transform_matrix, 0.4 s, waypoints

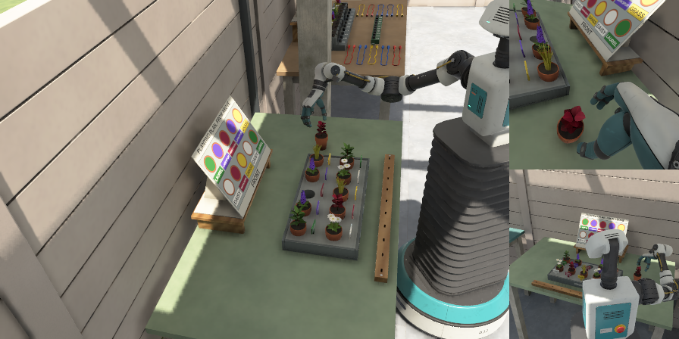R 540 -414 83, -9 33 -94, 97 26 0, 68, tips 15 5 125, 24 88 125, 7 88 126, -10 40 66, -21 39 60. Base. Camera 1144 1205 1161, -14 -78 -61, -96 25 -9
matrix: -0.240 0.967 -0.090 0.540 0.910 0.256 0.326 -0.414 0.338 -0.003 -0.941 0.083; gripper: 0.068; thumb: 0.015 0.005 0.125; index: 0.024 0.088 0.125; middle: 0.007 0.088 0.126; ring: -0.010 0.040 0.066; little: -0.021 0.039 0.060
base: 0.000 0.000 0.000

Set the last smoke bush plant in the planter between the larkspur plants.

matrix: -0.241 0.967 -0.089 0.532 0.910 0.256 0.327 -0.385 0.339 -0.002 -0.941 0.022
